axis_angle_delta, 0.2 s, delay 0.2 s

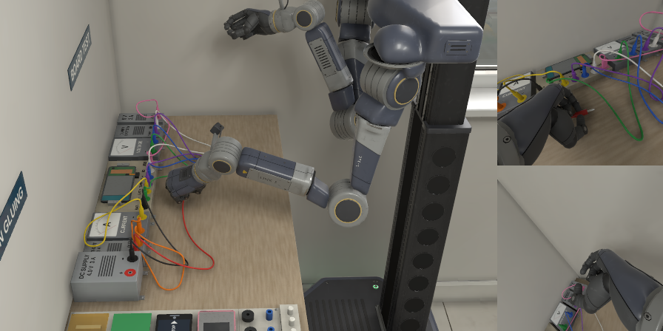R 435 -195 332, 89 19 -42, 21 -98 0, 10, tips 18 29 107, 18 65 108, 7 43 74, -10 40 66, -21 39 59. L 540 95 12, -5 -42 -91, -100 8 1, 0, tips 18 -36 106, 18 -57 108, 7 -44 66, -10 -39 59, -21 -39 53. Base. Camera 432 1468 999, -3 -83 -55, -100 3 1

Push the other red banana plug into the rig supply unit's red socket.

right position: 0.0 0.0 0.0; thumb: 0.0 0.0 0.0; index: 0.0 0.0 0.0; middle: 0.0 0.0 0.0; little: 0.0 0.0 -0.1
left position: 0.0 -0.1 0.5; thumb: 0.0 -0.4 -0.2; index: 0.1 0.5 -0.3; middle: 0.0 0.0 -0.3; ring: 0.0 -0.1 -0.2; little: 0.0 -0.1 -0.1
base: 0.0 0.0 0.0
